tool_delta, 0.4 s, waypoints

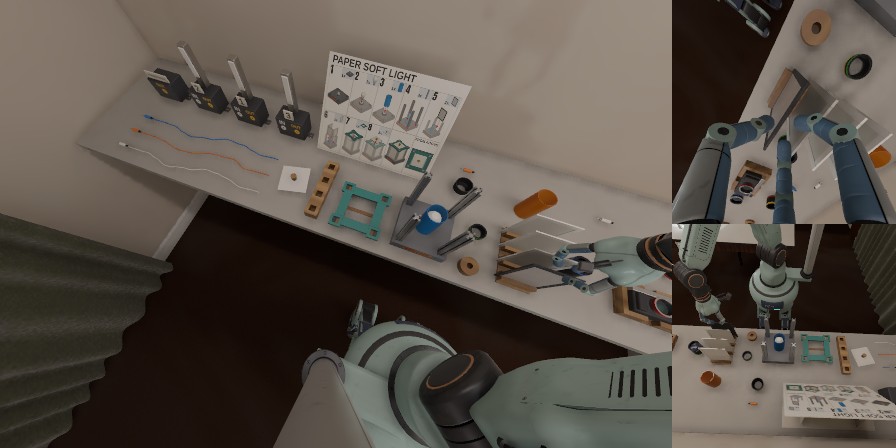R 542 522 88, 0 100 0, 36 0 93, 28, tips 0 -21 147, 19 11 147, -19 12 146. Base. Camera 702, 0 93 36, 100 0 0

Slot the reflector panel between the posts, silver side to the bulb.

R499502528500500500486t500507500i494496500m505497500 B500500500
